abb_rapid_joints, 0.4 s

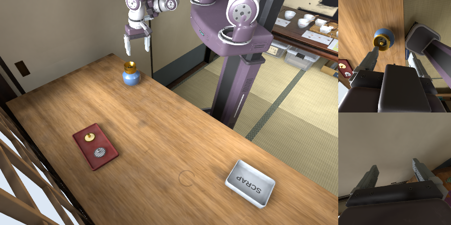R joints 30 7 78 107 0 -83 -102, 385 -375 215, 82 -47 -32, -38 -3 -93, 94. L joints -29 35 21 93 -1 27 -44, 431 -18 173, 5 -2 -100, -96 -27 -5, 86. Torso joints 778. Camera 489 857 694, -17 -64 -75, -97 22 2
T_ROB_R: MoveAbsJ [29.6,7.0,77.5,106.7,0.1,-82.6,-102.4], vmax, fine, tool0;
T_ROB_R: g_MoveTo 94.0;
T_ROB_L: MoveAbsJ [-29.2,35.0,20.8,93.4,-0.6,27.3,-44.4], vmax, fine, tool0;
T_ROB_L: g_MoveTo 85.8;
Set_torso [778.2];

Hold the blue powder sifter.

T_ROB_R: MoveAbsJ [23.5,26.5,87.5,84.3,-9.0,-106.2,-137.0], vmax, fine, tool0;
T_ROB_L: MoveAbsJ [-28.0,35.1,19.5,95.2,-1.2,25.5,-72.8], vmax, fine, tool0;
T_ROB_L: g_MoveTo 83.0;
